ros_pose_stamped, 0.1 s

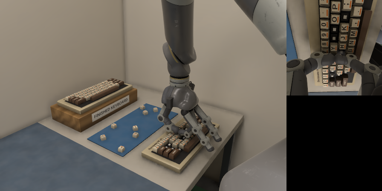R 505 -91 38, -5 -2 -100, -94 -33 5, 0, tips 0 -11 155, 30 121 160, 0 9 158, -30 121 161. Camera -16 405 497, 76 -51 -41, -56 -83 0
pose: {position: {x: 0.5051, y: -0.0905, z: 0.0382}, orientation: {x: 0.814, y: -0.580, z: -0.014, w: 0.021}}
gripper: {position: 0.0000}
thumb: {thumb_x: 0.0000, thumb_y: -0.0109, thumb_z: 0.1546}
index: {index_x: 0.0303, index_y: 0.1206, index_z: 0.1600}
middle: {middle_x: 0.0000, middle_y: 0.0089, middle_z: 0.1577}
ring: {ring_x: -0.0303, ring_y: 0.1206, ring_z: 0.1606}

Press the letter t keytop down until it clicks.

pose: {position: {x: 0.5126, y: -0.0913, z: 0.0581}, orientation: {x: 0.826, y: -0.562, z: -0.017, w: 0.024}}
gripper: {position: 0.0091}
thumb: {thumb_x: 0.0000, thumb_y: -0.0190, thumb_z: 0.1576}
index: {index_x: 0.0303, index_y: 0.1236, index_z: 0.1570}
middle: {middle_x: 0.0000, middle_y: 0.0169, middle_z: 0.1597}
ring: {ring_x: -0.0303, ring_y: 0.1236, ring_z: 0.1576}
